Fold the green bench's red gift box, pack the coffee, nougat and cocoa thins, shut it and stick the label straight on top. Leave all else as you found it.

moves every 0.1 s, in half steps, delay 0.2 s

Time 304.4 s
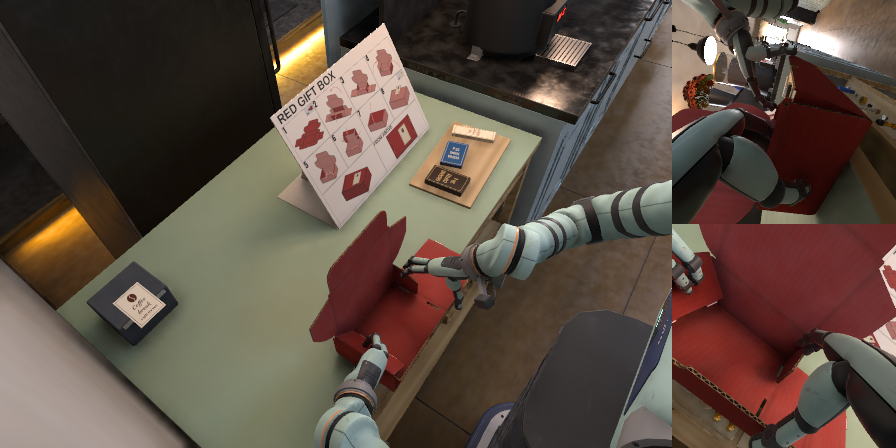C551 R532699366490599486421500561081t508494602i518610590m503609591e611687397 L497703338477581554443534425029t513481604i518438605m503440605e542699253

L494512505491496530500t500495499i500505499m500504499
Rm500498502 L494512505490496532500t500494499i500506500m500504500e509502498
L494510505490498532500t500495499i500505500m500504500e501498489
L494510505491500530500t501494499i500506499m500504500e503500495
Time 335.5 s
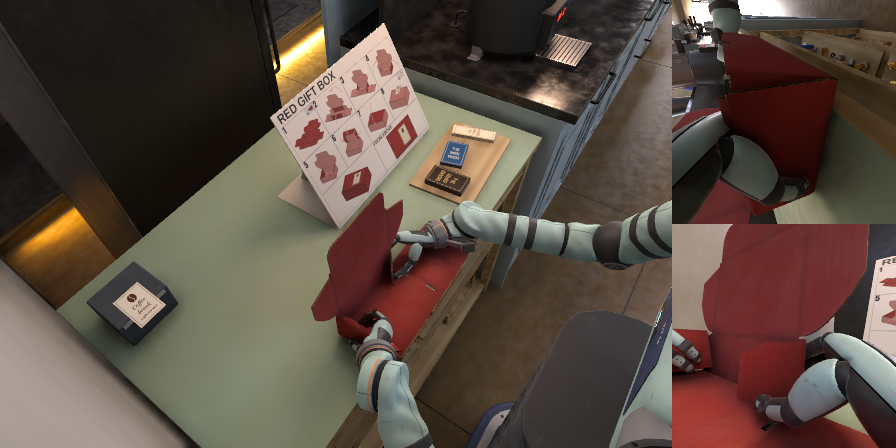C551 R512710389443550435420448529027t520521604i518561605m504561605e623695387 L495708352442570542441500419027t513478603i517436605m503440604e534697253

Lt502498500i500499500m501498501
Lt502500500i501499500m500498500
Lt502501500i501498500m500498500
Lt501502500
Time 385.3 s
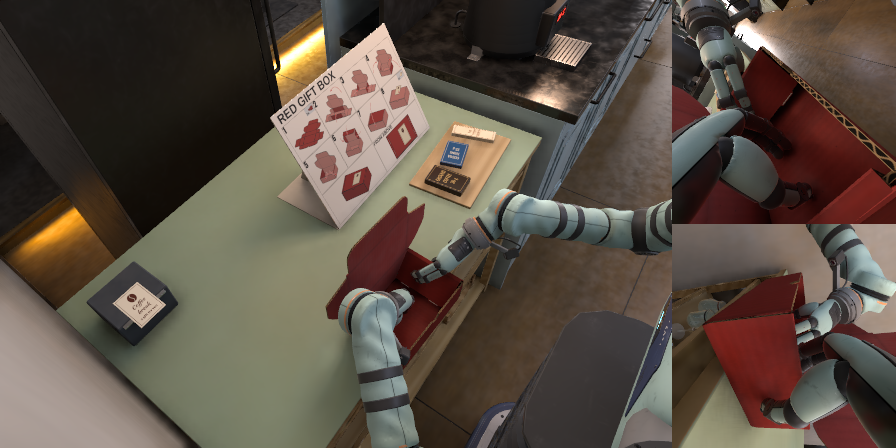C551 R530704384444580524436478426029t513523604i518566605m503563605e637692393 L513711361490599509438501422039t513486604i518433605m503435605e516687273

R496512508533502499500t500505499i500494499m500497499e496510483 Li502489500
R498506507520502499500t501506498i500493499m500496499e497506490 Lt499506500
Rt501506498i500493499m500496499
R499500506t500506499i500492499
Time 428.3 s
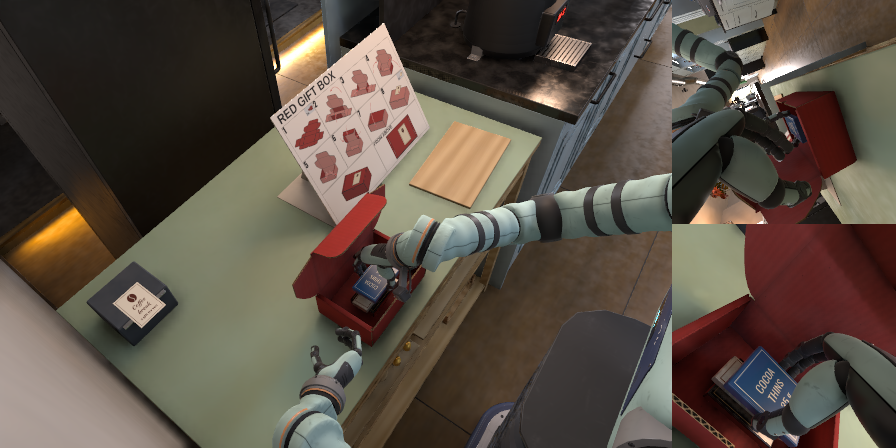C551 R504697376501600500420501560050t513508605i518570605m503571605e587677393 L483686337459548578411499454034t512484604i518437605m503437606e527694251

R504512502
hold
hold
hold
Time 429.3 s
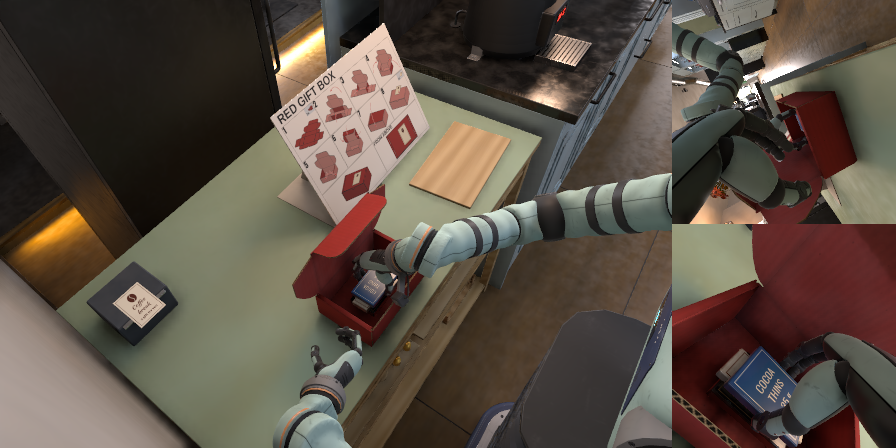C551 R504704377500600500420500560050t513508605i518570605m503571605e588678394 L483686337459548578411499454034t512484604i518437605m503437606e528694251

Rt501500500i500499500m500499500
Rt500499500i500501500m500501500
Rt500499500i500502500m500502500
Rt500499500i500503500m500503500
Rt500498500i500503500m500503500
Rt500496500i500505500m500505500
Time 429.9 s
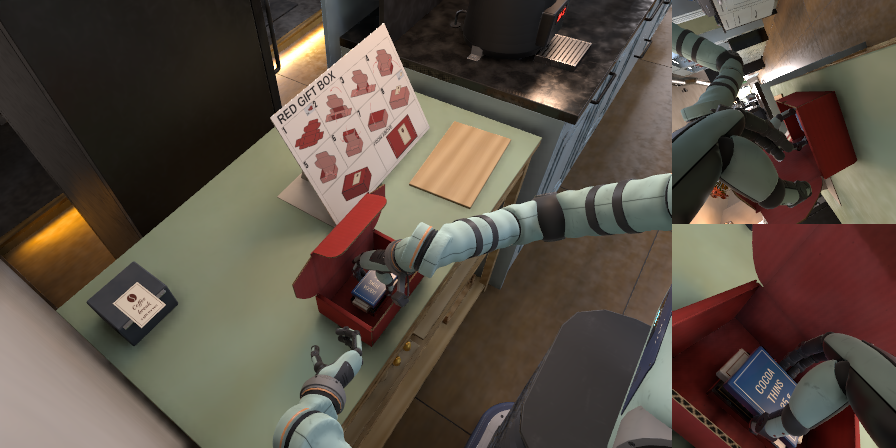C551 R504704377500600500420500560054t513505605i518572605m503572605e588678394 L483686337459548578411499454034t512484604i518437605m503437606e528694251

hold
hold
hold
R507478502e497494505
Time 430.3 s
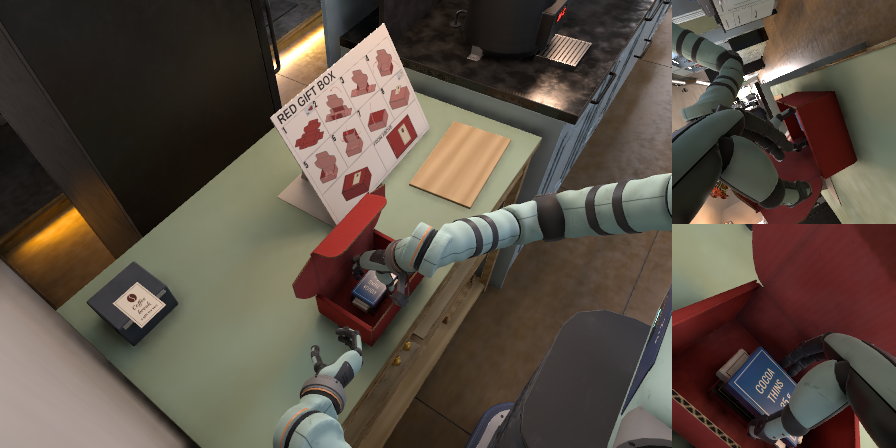C551 R504703377500600500420500560062t513502605i518577605m503577605e588678394 L483686337459548578411499454034t512484604i518437605m503437606e527694251

R514444501e494490505
R532432510e506496511
R560442526500494500500
R568460535500474500500
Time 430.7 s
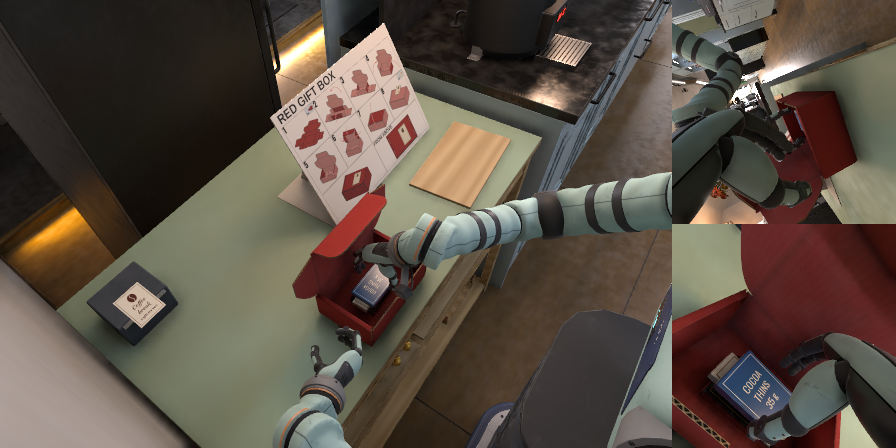C551 R505698377500600500420500560063t513501605i518577605m503577605e588677394 L483686337459548578411499454034t512484604i518437605m503437605e528694251

R552478532500446500500
R537486529502430499500
R532488526500424497500
R532488526499422498500
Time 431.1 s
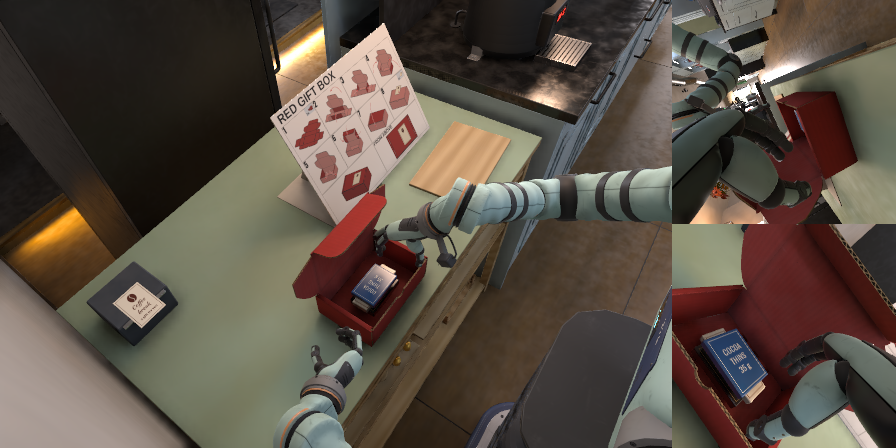C551 R517689384499600500406499535064t513501605i518577605m503577605e599677404 L483686337459548578411499454034t512484604i518437605m503437606e528694251

R532488526497422500500e546480537
R532488526503424503500e536486525
R529488525509426508500e528486518
R523490525514426514500e521490513
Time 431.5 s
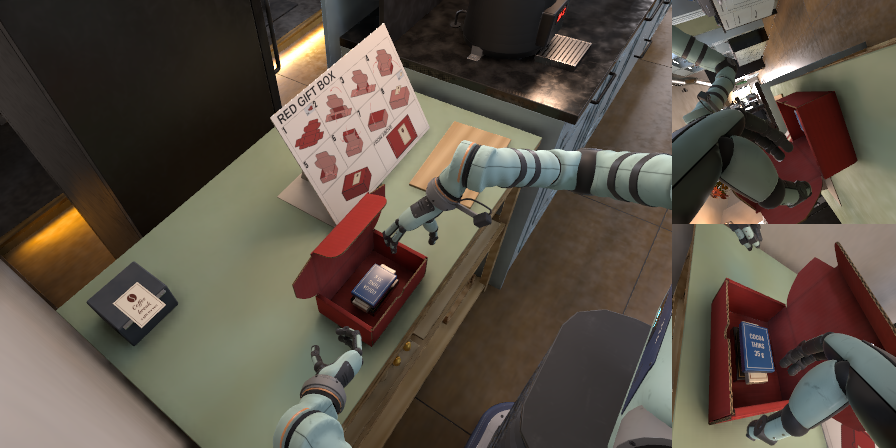C551 R523687389500600500401500484064t513501605i518577605m503577605e610671415 L483686338459548578411499454034t512484604i518437605m503437605e528694251

R522490526518428519500e519496507
R522490526522430521500e516498507
R520490525523432522500e512496505
R518490524523440531500e519508498 L500496500
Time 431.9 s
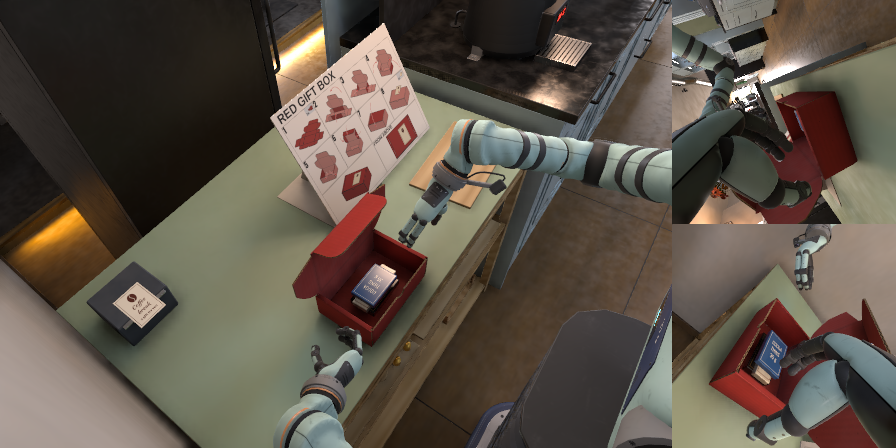C551 R529685395485598510430496429064t513501605i518577605m503577605e616669418 L483686338459548578411499454034t512484604i518437605m503437606e528694251

R509490524521454545500e530530480 L498494504504502502500
R502494522520466556500e538554461 L498492510511506504500
R498494520518472566500e538568443 L493486516519510507500
R497494521517476571500 L488484520523512509500
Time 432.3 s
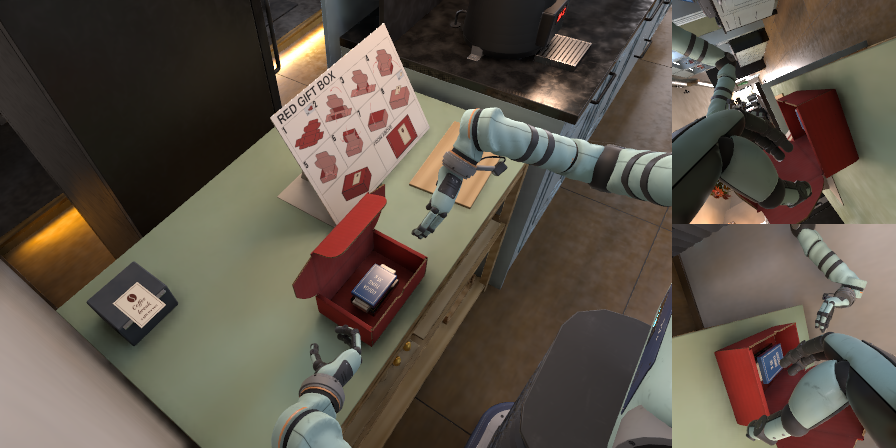C551 R530683401453587514466496406064t513501605i518577605m503577605e622672417 L483686339460546579411500455034t512484604i518437605m503437606e527694252

R494494524517480574500 L488482523523514509500
R492496522516480573500 L489484522523512509500
R489496522517480571500e485544432 L489484522526512510500
R493496516513484557500 L491486518519510507500
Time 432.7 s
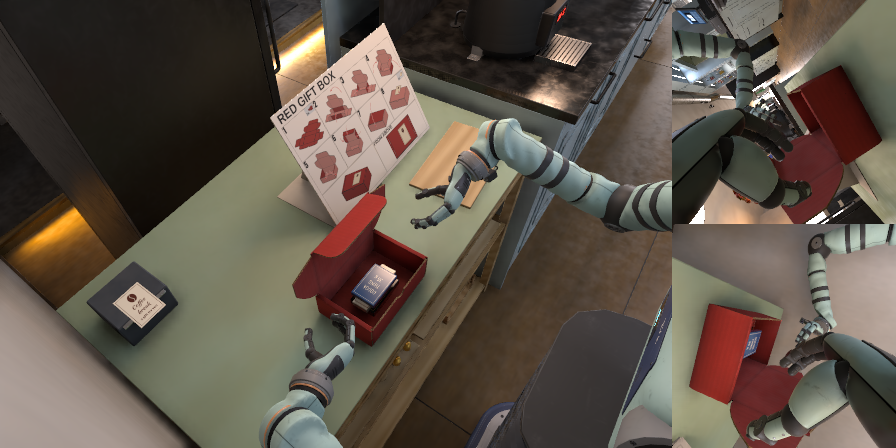C551 R528681406413548510486495401064t513501605i518577605m503577605e629686403 L480682344466529589407500464034t512484604i518437605m503437605e527694257

R498496507507494528500 L495492507508504504500
R500498500504500507500
hold
hold
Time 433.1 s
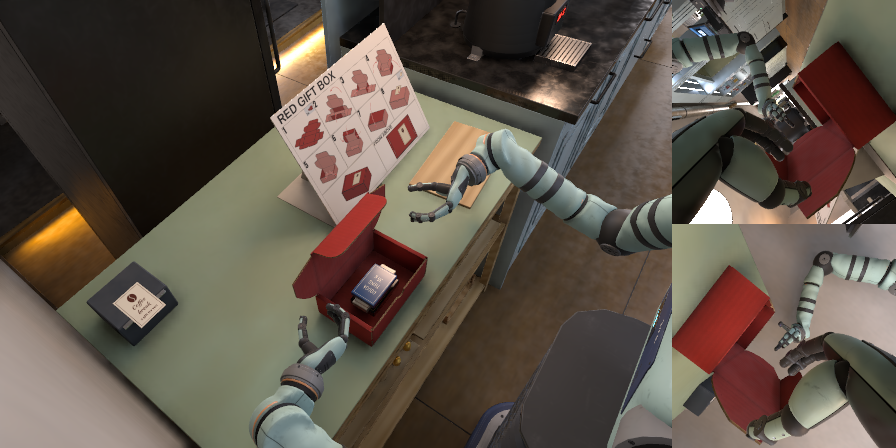C551 R526680409402517504496500400064t513501605i518577605m503577605e626692393 L479680347470518594405500470034t512484604i518437605m503437605e525694262

R473498512500494500500t500505500i500495500m500494500 L490498516500504500500
R447498523500488500500t500511500i500489500m500489500 L476498533500508500500
R439500527499488498500t500512500i500488500m500488500 L471498537500508500500
R448498522502492499500t500502500i500497500m500496500 L474498534500508500500
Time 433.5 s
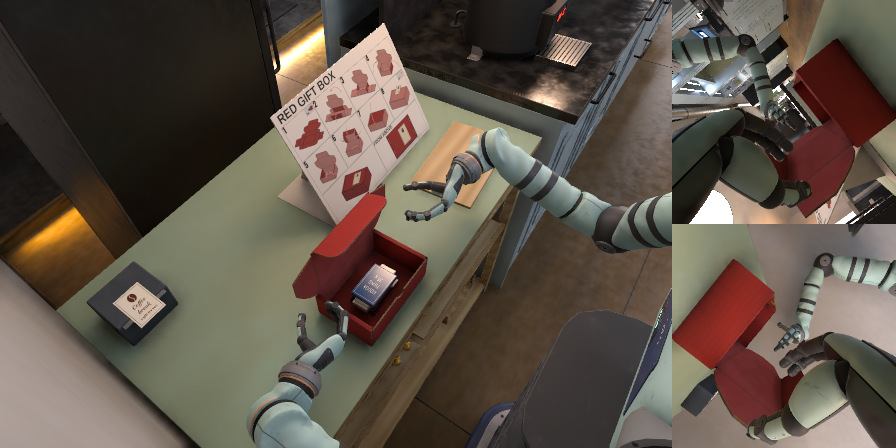C551 R522680410401517501499500400059t513503605i518575605m503575605e624691394 L477680349472518594404500472034t512484604i518437605m503437606e524693263

R467496504502496499500t500504500i500498500m500498500 L477498529500506500500
R484494484t499500500i500498500m500498500 L483496527500504500500
R489494478t500504500i500495500m500496500 L503496529
R491496479t500501500i500499500m500499500 L521496532500500503500
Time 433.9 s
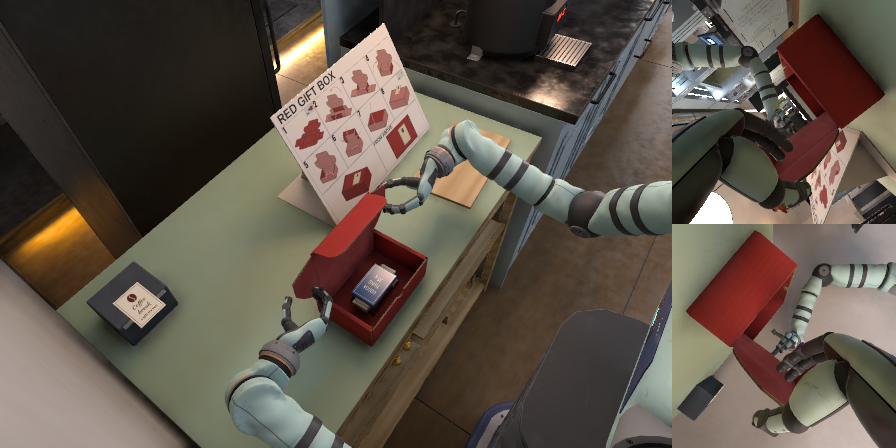C551 R512681413402518495505500400044t513511605i518567605m503567605e612686400 L471681357478517596403501477034t512484604i518437605m503437606e516688270

R494498487t500506499i500496499m500498499 L518496522
Rt500502500i500499500m500499500 L508496506500500500500
Rt500503500i500497500
Rt500507499i500495500m500498500
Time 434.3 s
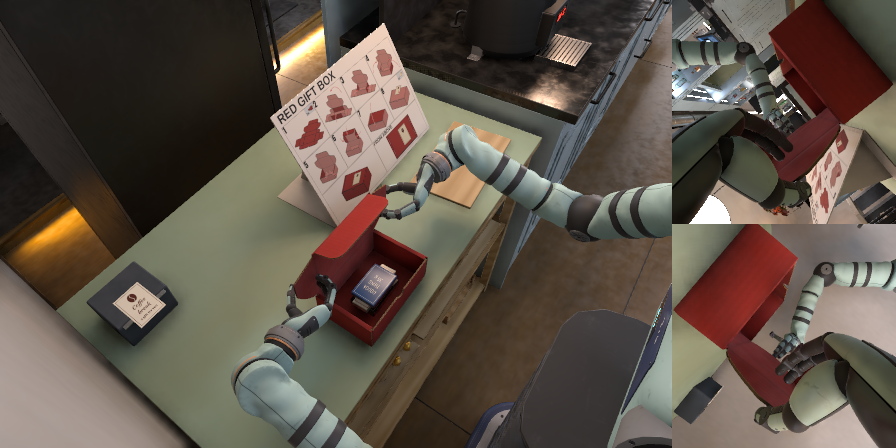C551 R510680410402518495505500400038t513513605i518564605m504564605e611686398 L473680363478517596402500478035t512485604i518437605m503437606e516687275

R502496499t500501500i500501500m500499500
Ri500502500
Rt500497500m500501500
R500496497t500498500
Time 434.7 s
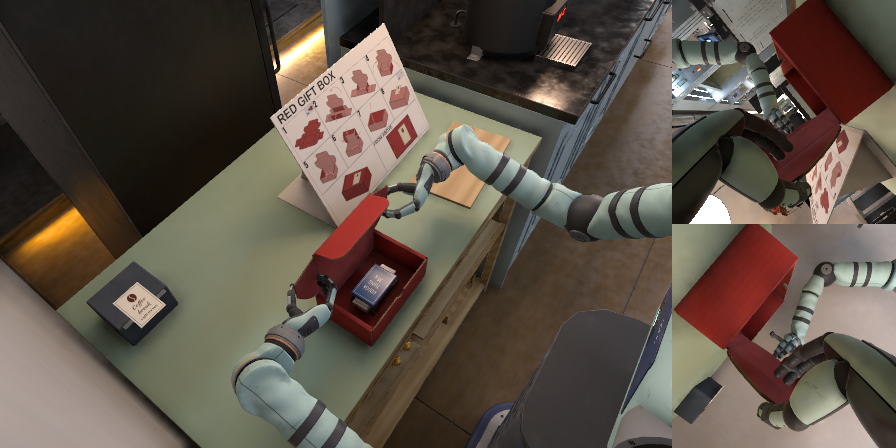C551 R510680410402518495505500400032t513518604i518561605m504562605e611686398 L474680363478517596402500478035t512485604i518437605m503437606e516687275

Rt500499500
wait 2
R503498497500502500500t500505500i500495500m500495500 L503498497500498500500t500495500i500505500m500506500
R504498499501506502500 L505498496500496500500
R506496498501506502500t500505500i500495500 L502496496500494500500i500505500m500506500
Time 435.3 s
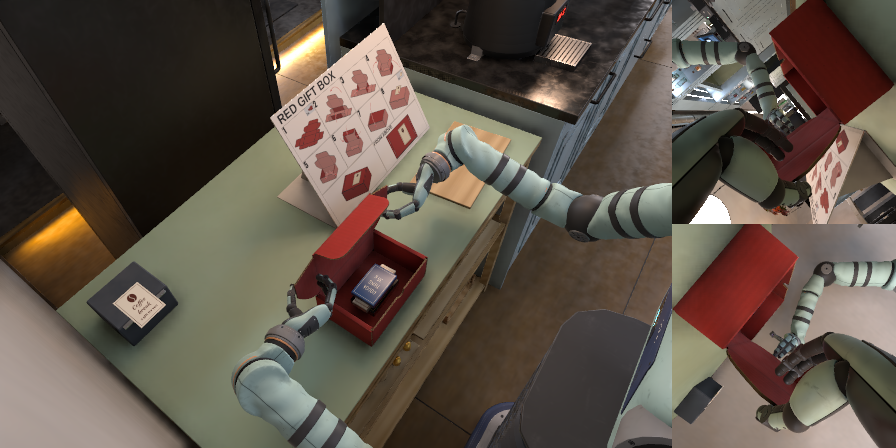C551 R510680410402518495505500400035t513515604i518563605m504563605e611686398 L473680363478517596402500478035t512485604i518437605m503437606e516687275

R505496496500506500500t500499500i500495500m500495500 L502494496500494500500t500501500i500505500m500506500
R503496497500506500500i500495500 L505496496500494500500i500505500m500506500
R506496498500506500500i500495500m500496500 L506496495500494500500i500505500m500501499e515508506
R509496495500506500500i500495500m500495500 L505496493500494500500i500505500e517508504
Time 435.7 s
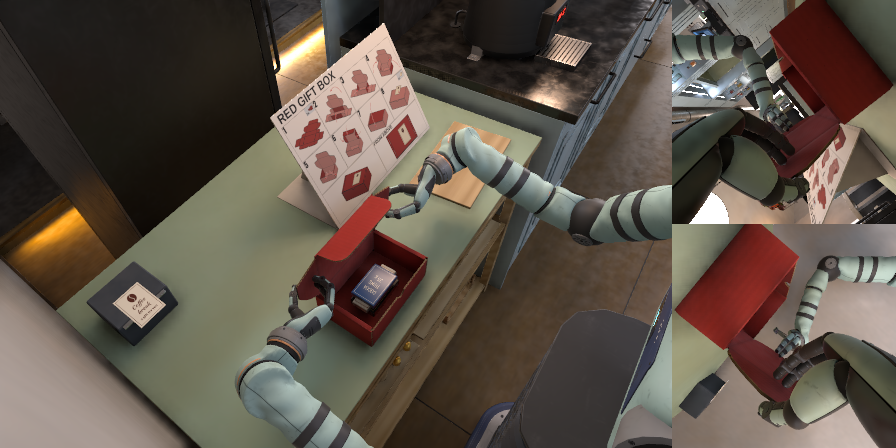C551 R510680410402517499501500400026t513519604i518558605m504559605e612688397 L473680362475518595403500475025t512481604i518442605m503443606e518688274

R509496495500506500500i500495500 L506496492500494500500i500505500e513508497
R509496492500506500500i500495500m500495500 L509496492500494500500i500505500m500499500e510508490
R511496491500506500500i500494500m500501500 L512496493501494502500i500505500e508508485
R510496490501506502500i500494500 L513496494501494502500i500506500e509506482
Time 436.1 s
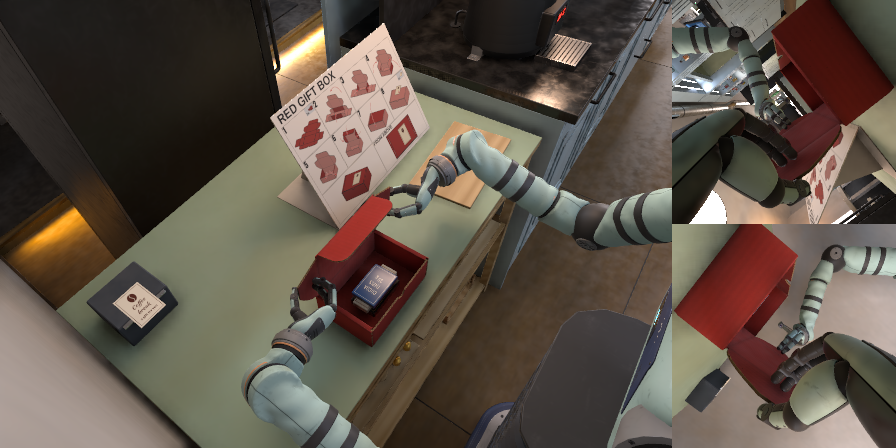C551 R511680409402518504496500400023t513517604i518551605m504553605e614689395 L474680361470518594405500470023t512483604i518449605m503445605e521690274

R508496488498506501500i500494500m500502500 L513498494500494500500i500506500e508506485
R507496489t500507499i500496498m500497499 L510496497t501494500i500504499m500501500e506504492
R504496492500502500500t501520496i499491495m500493498 L509498498500498500500t502481496i499509495m500504498e505504496
R501498486502512499500t503530490i499486491m500490496 L514498501500488500500t503471491i498514492m500508497e517510489
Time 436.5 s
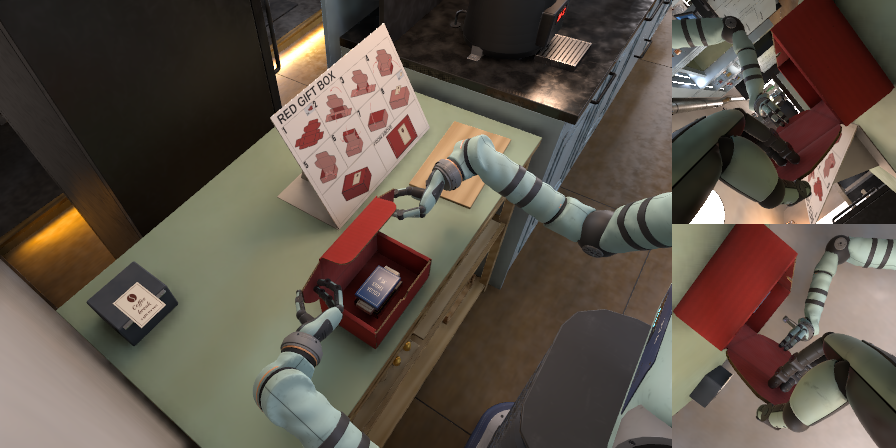C551 R513680407402517509491500400021t513516605i518545606m504553605e617692392 L477680360466518592406500465021t512484604i518455606m503445605e523692270

R501498476500524500500t503530489i499485491m500492496 L525496505500476500500t503470489i498515491m500508497e532518482
R501496470501528502500t502522492i499485493m500493498e514522452 L529496507500472500500t502476491i498514493m500507498e540518482
R499494470501530502500t502518493i500485493e518516462 L528496508500472500500t501481493i496514493m500505499e538516487
R494494471500530500500t502519492i500484492m500496499e514514467 L527496514501470502500t502481492i497516492e538514492
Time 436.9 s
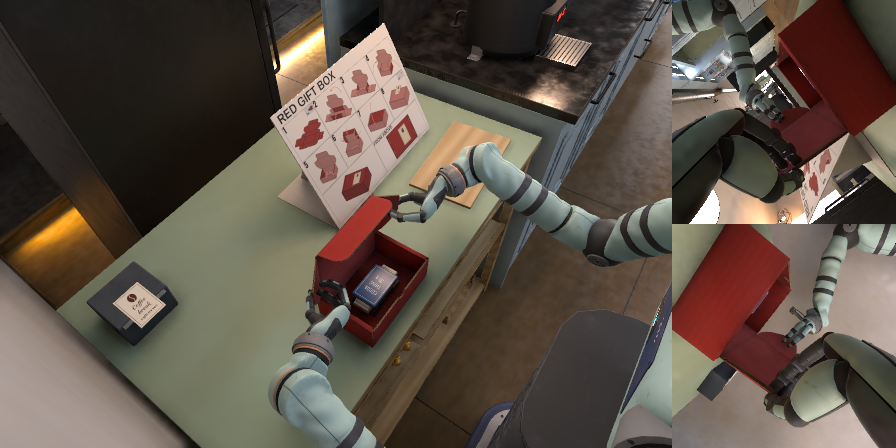C551 R514680405403518518482500402001t513529602i516540603m504544602e619695387 L479680360457518588410500456003t514471602i520460603m503451602e527694267

R491498474500528500500t502521491i498482491m501495498e509512467 L524498516501470502500t502480492i498519491m500503500e536514499
R488498473500528500500e501512463 L521496519500472500500t502479492i498520490m501503500e535510508
R485496473500530500500t501522491i498481490m500495498e491510455 L519496520500472500500i497520489m501503500e537510516
R482498476501530502500e485510447 L518496522501470502500t502478491i497522488m500504499e542510525
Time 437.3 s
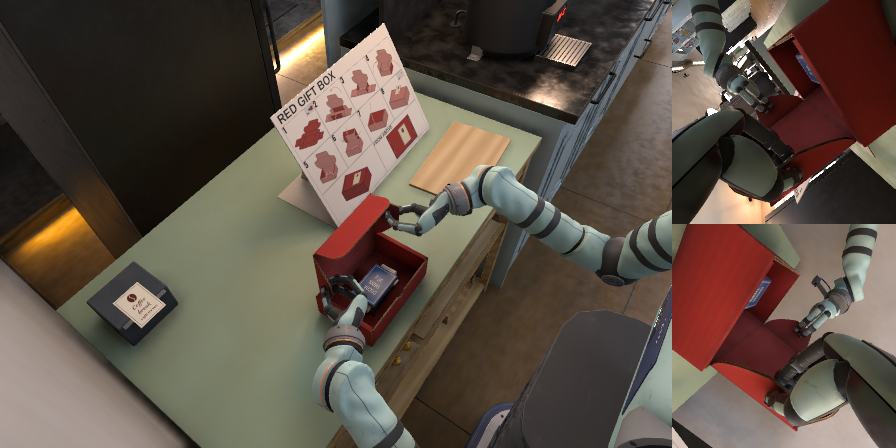C551 R513680400410518539460500408000t514530602i517540604m504541602e622698379 L484680362438518577422500437000t513470602i518460604m503456601e536698264

R485498479501526502500e484508449 L517498520501472502500t502478490i497522487e542508525
R500504482500514500500e503504479 L521502506e520504499
R516510482500502500500e530500514 L524510491500500500500e496500467
R523516481500496500500e541498531 L524516482500506500500e483498452
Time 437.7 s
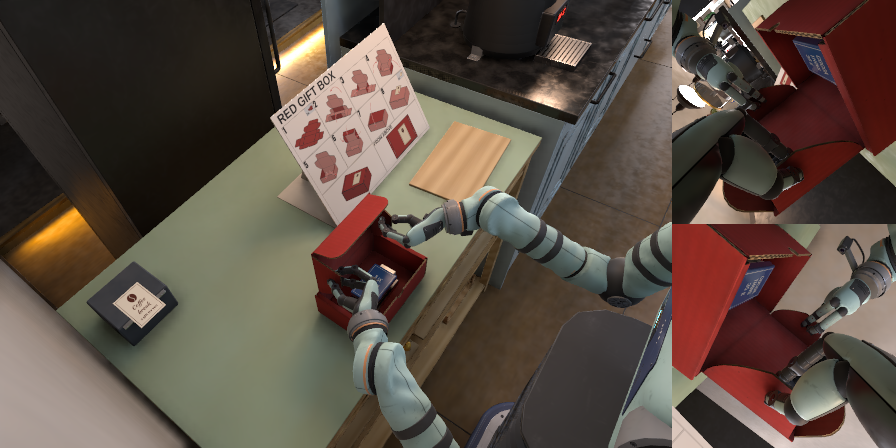C551 R510680396420517558442500419000t513530603i517539605m503541602e620700368 L487680366423517562437500422000t513470603i518461605m504459602e544700269

R524520482500494500500e541498534 L522520482500506500500e479496450
R521524485500492500500 L520522483499506498500e483496457
R518526488499492498500 L518526485499508498500e492496465
R517530489499494498500t502521491m501495497 L515528487e494496468
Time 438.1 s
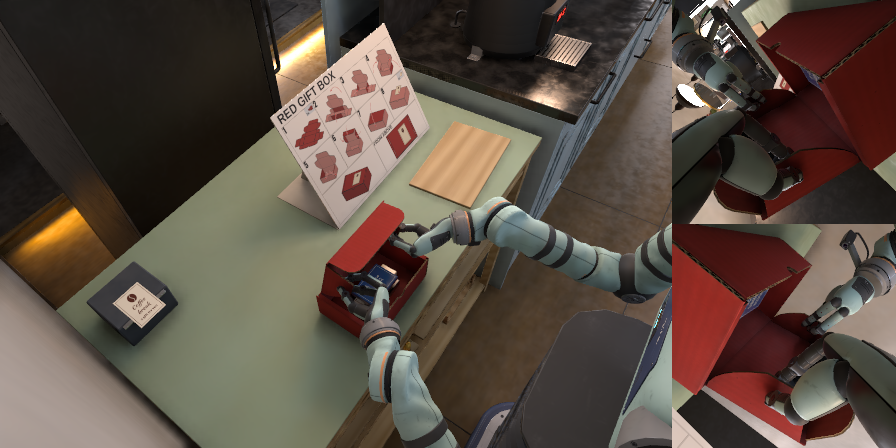C551 R514683393420517557442500419000t513530603i517540605m503540602e628700373 L491683363424517562437500423000t512470603i518460605m503459602e543700260

R515532490500494500500 L515530490497506500500e491496471
R512534493500492497500 L511532491497508500500e490494472
R509530495 L508532494499508498500
R505520496499496498500 L505520496
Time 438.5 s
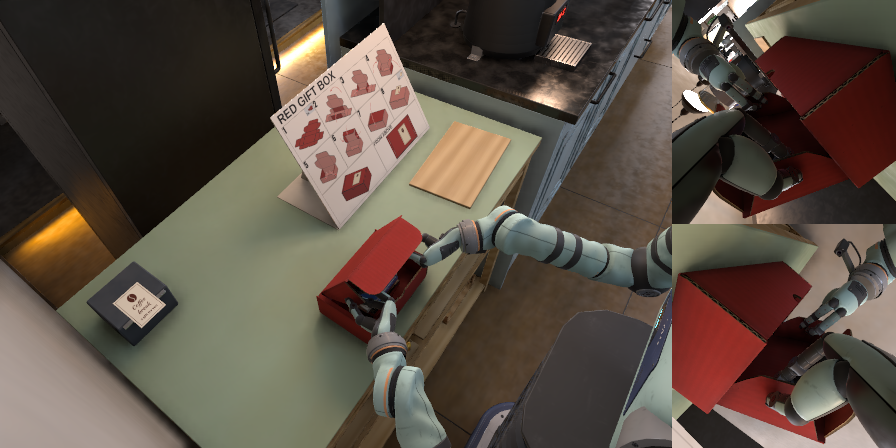C551 R518689390417516554445500416000t512530603i517540605m502539601e635699375 L494689360426517565434500425000t512470603i518460605m503459601e542699252

hold
hold
hold
Le508504506
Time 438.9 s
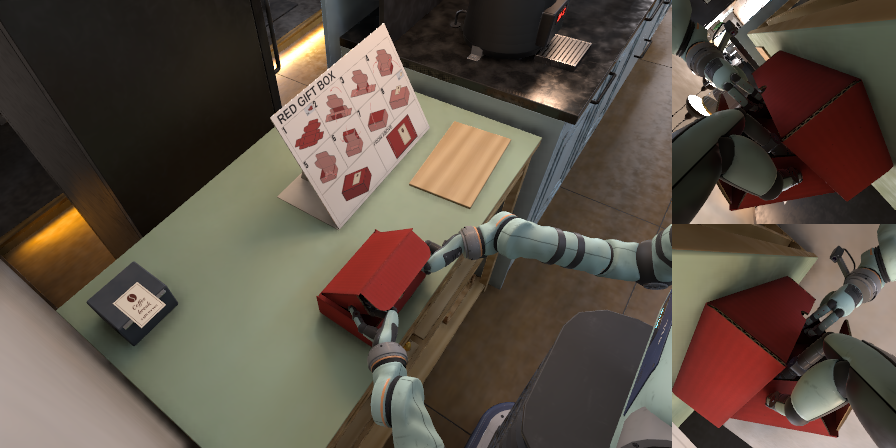C551 R519693389416517552448500415000t512529603i517540605m503539601e638698378 L495693359428517568432501427000t511470603i518460605m503460601e540698249

Le522510518
L503500503e532512523
Le521506516
hold
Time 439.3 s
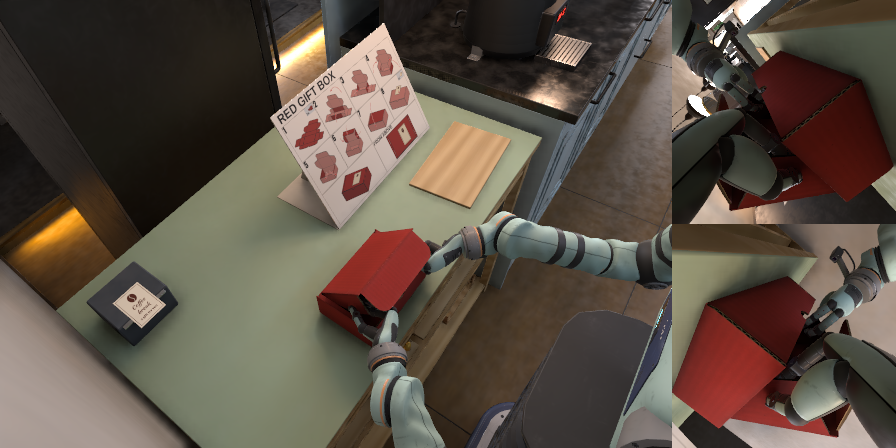C551 R519693389416517552448500415000t512529603i517540605m503539601e638698378 L495693359428517568431501427000t511470603i518460605m503460601e542699250

hold
hold
Lt502485495i498513494
L502500499t500497499i500502499m500501500
Lt500501500i500499500m500499500
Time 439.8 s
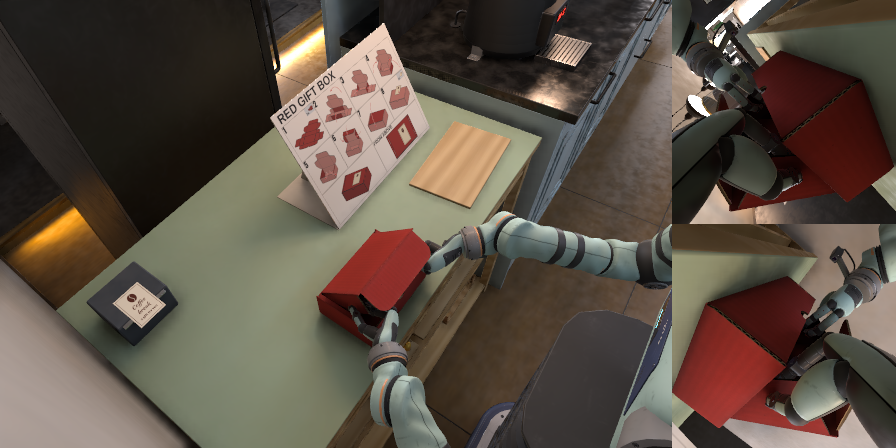C551 R519693389416517552448500415000t512529603i517540605m503539601e638698378 L495693359428517568432501427000t512470603i518460605m503460601e545700252

L500500500t500501500m500498500
L499498498t500500499i500497501m500497500
Rt504521491m502495497 L502498493t501501500i500493502m500496501
L528494471t501505500i501486501m500491502
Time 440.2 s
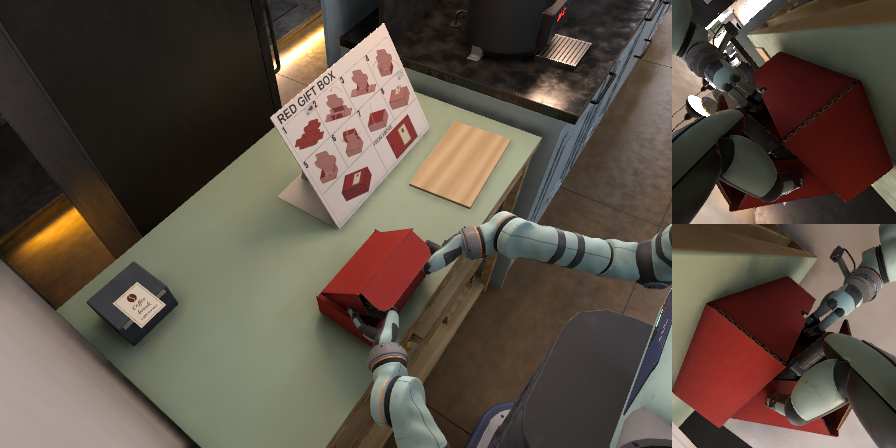C551 R519693390416517551448500415000t512529603i517540605m502539601e638698378 L495693359428517568431500427001t511473604i518461604m503459601e545700251

L549490444t502512501i500480501m500484503e548500448
L517486423t502519500i500477500m500480503e519488429
R502500499 L475480420499498498500t501520500i500479500m500479502e478476427
L468468446485492479500t500515500i500482499m500484501e474488478
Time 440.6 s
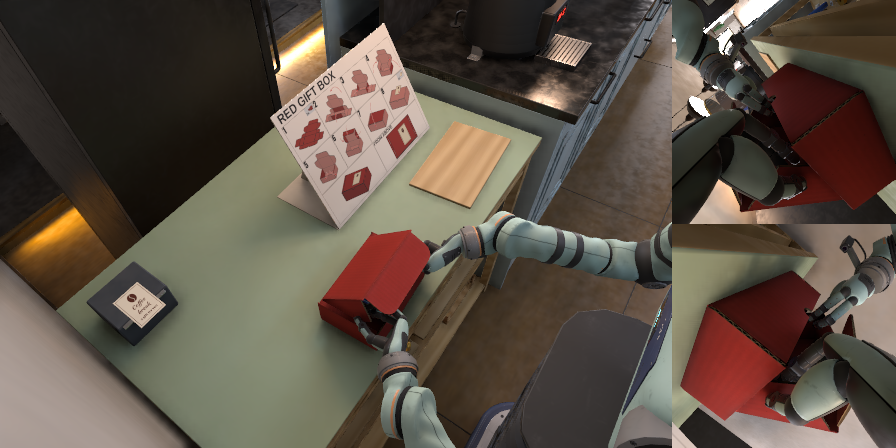C551 R519693390416517551448500415000t512529603i517539604m506539601e638698378 L501693352429518568431500427016t512479604i518450606m503450603e550700245

L480458475470486457500t500507500m500489499e468504537
L488454489462480448500t500501500m500494499e439504564
L489452493460476445500t500498500m500497500e401488566
Rt505522491i498483490m498493496 L486452493458474444500e373466563
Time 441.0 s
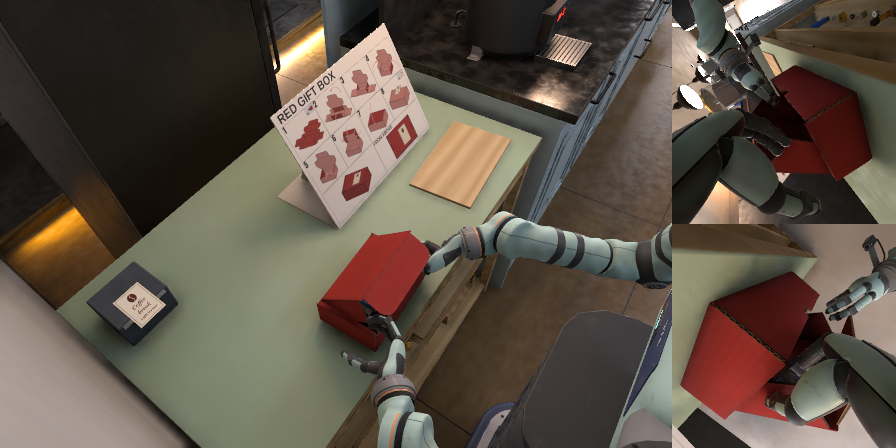C551 R519693389416517551448500415000t512529603i517539604m506539601e638698378 L496688341429531563434502425057t513498604i518428606m503429606e545697240

L489450496460474445500t500499500e364442558
L496452514468462449500e385438564
L507454533477450454500e409440575
L513456544483446457500e424440578
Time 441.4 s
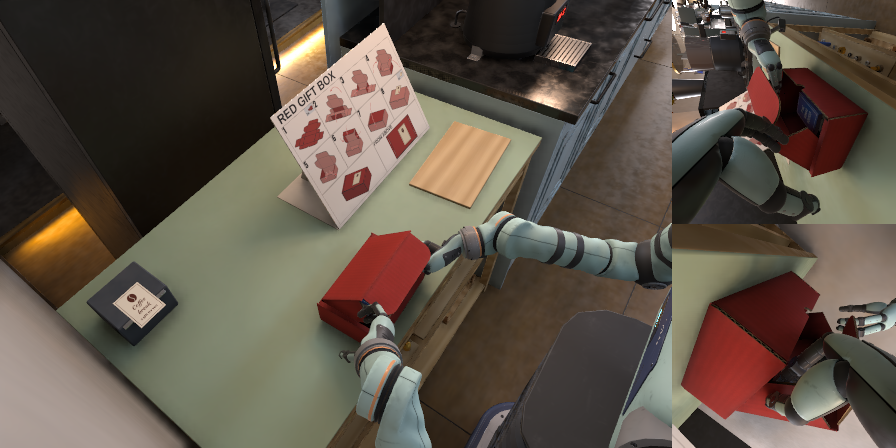C551 R519693389416517551448500415000t511529603i517538604m505539601e637699378 L494679338446578532451502413060t513497604i518424605m503424605e521691253

L515458547484444459500e433434576
L515462547487442459500e441428570
L518468550490442459500e454430564
L529486564499438467500e484458565
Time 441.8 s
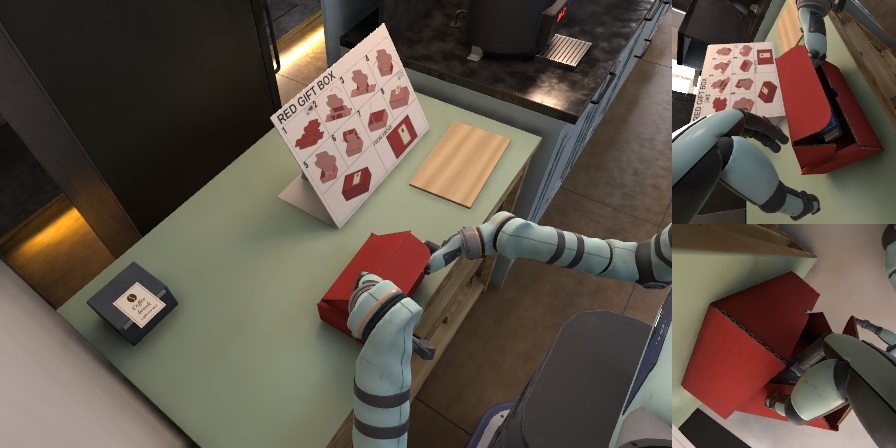C551 R519693389416517551448500415000t512529603i517538604m505539601e638698378 L496672344466594504484498401060t513497604i518424605m503424605e503677270

Rt506522491i498483491m499493495 L544506575509436477500e515490568
L545518570513444484500e528508560
L536524556511456488500e531516547
L521532532508474494500
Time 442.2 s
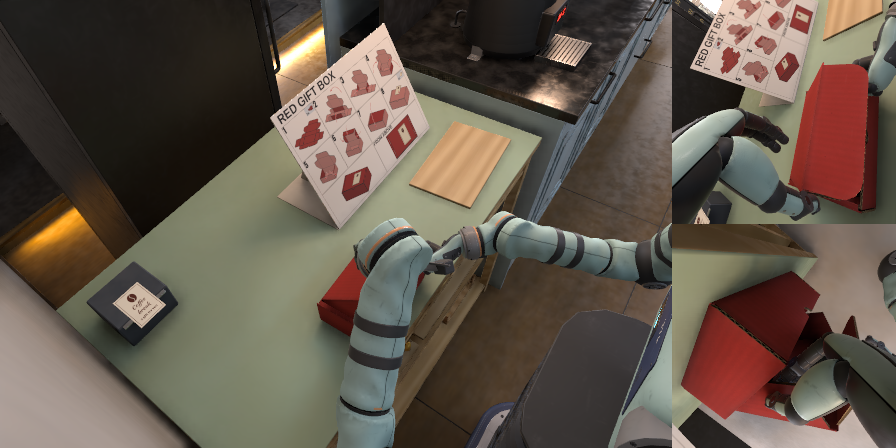C551 R519693389416517551448500415000t512529603i517539604m505539601e638698378 L504669359496599491534492406060t513497604i518424605m503424605e499667284

L509534511
L504520499
hold
L502500499
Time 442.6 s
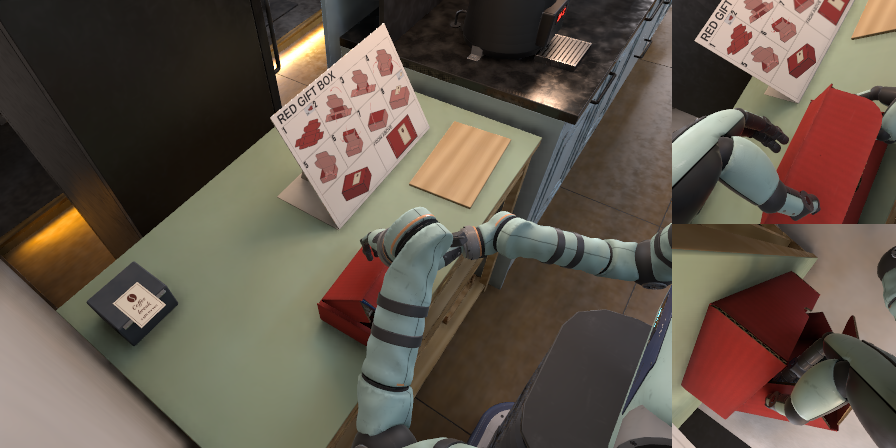C551 R519693389416517551448500415000t512529603i517538604m504539601e638699378 L509676368503600495553494415060t513497604i518424605m503424605e504671290

hold
Rt505517494i498487493m500495497
Rt502506498i500496498m500498499
R501500502t500499500i500501500m500501500
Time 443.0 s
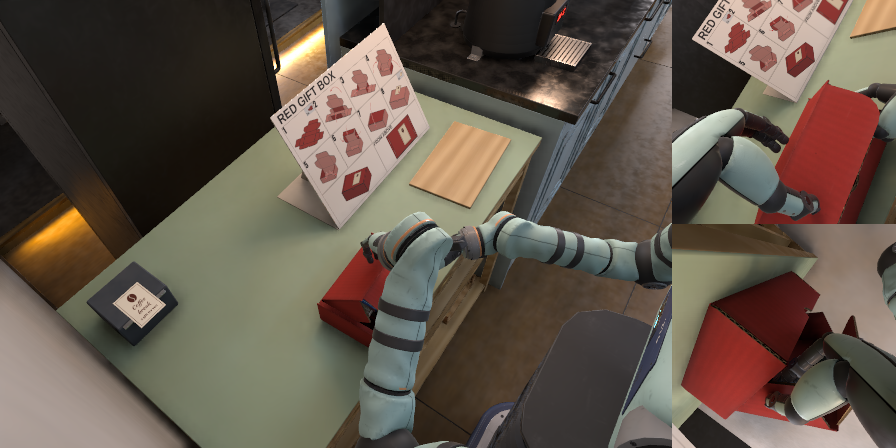C551 R519693389416517551448500415000t512529603i517538604m504539601e638698378 L509677367503600496553495415060t513497604i518424605m503424605e504672289

Rt500499500
R503498503t500498500i499501501m500502500
Rt500498500i500502500m500502500
R509496498t501494500i500507500m500507501
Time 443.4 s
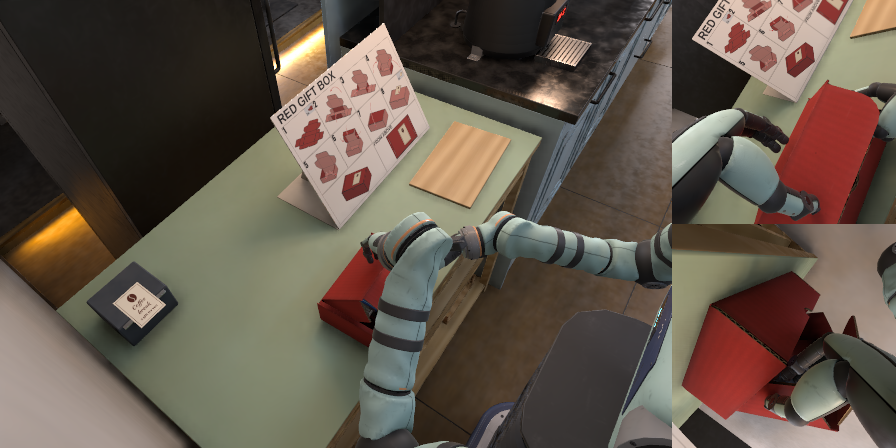C551 R519694390416517551448500415000t511527603i518540605m504541601e638698378 L509677367503600496553495415060t513497604i518424605m503424605e504672289

R537494479t501489501i500516501m500514503
R568490467t501485501i500526500m500515503
R579484502t501482501i500521500m500522503
R568480548497500497500t500482500i500521499m500517502e565468547
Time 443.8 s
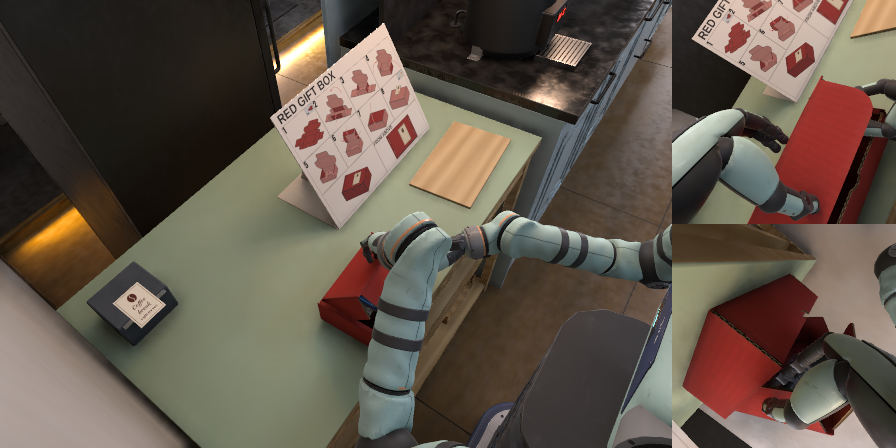C551 R522693388416518551448500415012t512522604i518546605m504548602e641698377 L509677368503600496553495415060t513497604i518424605m503424605e504672289

R532476570484506477500t500489500m500517501e504482546
R495472572469514456500t500496500e440494553 Li500501501
R470474567461516447500t500501500e401484582
R451476564458514446500e386462604 Li500501501
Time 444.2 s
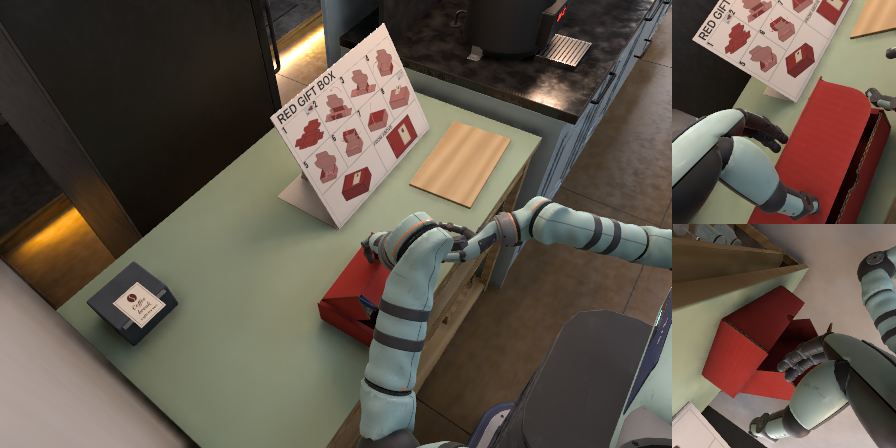C551 R536691393417522551448500415053t512504605i518570606m503568605e652694382 L509676367503600496553495415060t513497604i518424605m503424605e504672289

R429484556455508449500e374442602
R412490547453504453500e364430584 Li500502500
R405494532454502457500e365424560
R406498515457500460500e369426533
